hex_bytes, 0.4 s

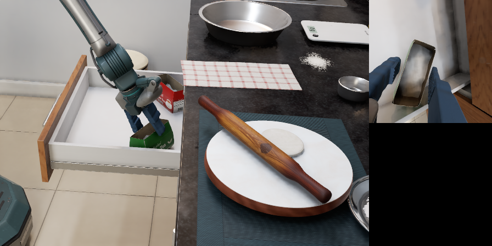R -29 753 1169, 48 87 12, 80 -38 -46, 65. Camera 845, 3 53 85, 100 -6 0

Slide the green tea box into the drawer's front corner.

7A667F6EF8558766E6481
